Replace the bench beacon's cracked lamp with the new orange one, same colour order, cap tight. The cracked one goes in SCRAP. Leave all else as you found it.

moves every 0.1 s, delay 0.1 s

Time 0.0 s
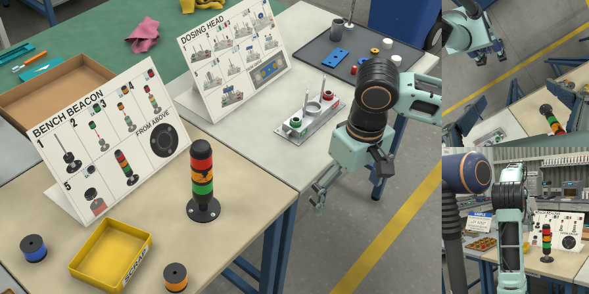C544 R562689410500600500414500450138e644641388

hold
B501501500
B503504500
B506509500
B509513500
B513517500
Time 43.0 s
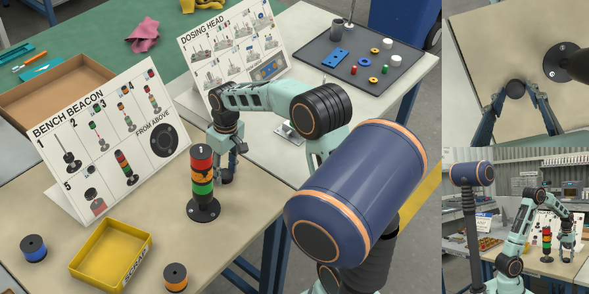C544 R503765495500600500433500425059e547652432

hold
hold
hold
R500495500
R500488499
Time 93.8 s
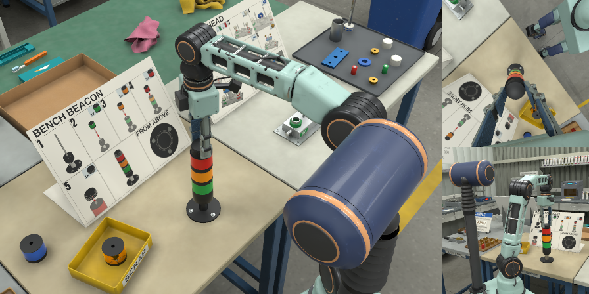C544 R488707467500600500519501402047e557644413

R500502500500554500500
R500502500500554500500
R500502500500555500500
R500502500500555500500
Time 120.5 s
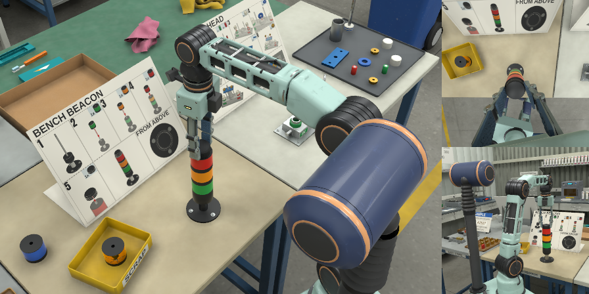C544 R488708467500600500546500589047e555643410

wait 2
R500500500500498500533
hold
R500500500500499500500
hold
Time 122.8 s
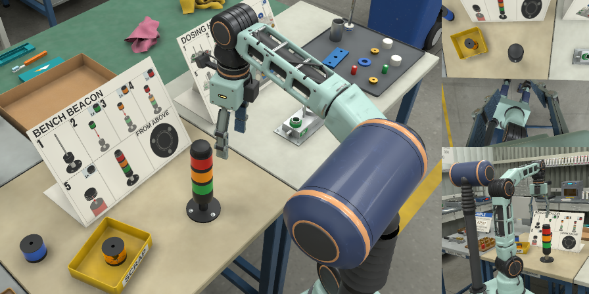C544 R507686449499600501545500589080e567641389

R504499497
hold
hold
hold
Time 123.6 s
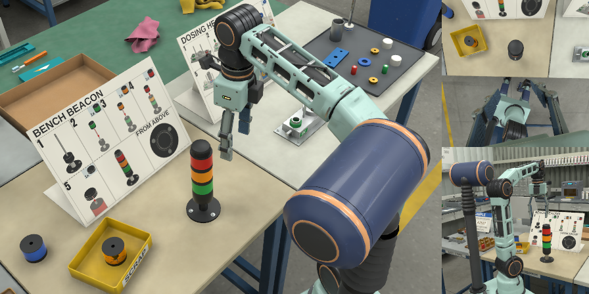C544 R508686448500600500545500589080e567641388

hold
hold
hold
hold
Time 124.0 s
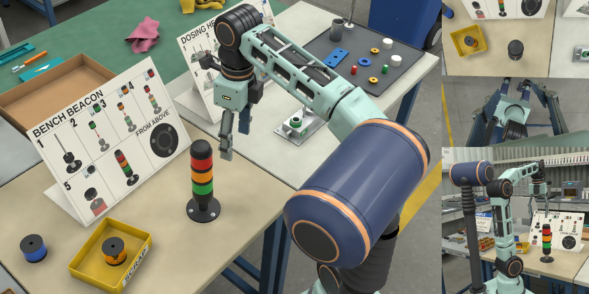C544 R508686448500600500545500589080e567641388

done
